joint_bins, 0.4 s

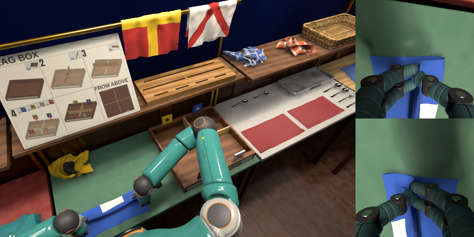R joints 102 51 -102 131 57 -70 -69, 385 -103 821, 30 0 -96, -96 1 -30, 0, tips 0 -8 145, 12 3 146, -12 3 146. L joints 64 59 -63 135 49 -91 -94, 387 159 823, 31 0 -95, 95 0 31, 0, tips 0 7 145, 12 -4 146, -12 -4 146. Torso joints 450. Base. Camera -85 -11 1795, 61 -35 -71, -48 -88 2

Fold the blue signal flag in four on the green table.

122 122 124 137 110 117 145 0 128 128 128 128 128 128 128 128 128 120 128 121 138 109 127 137 1 128 128 128 128 128 128 128 128 128 128 128 128 128
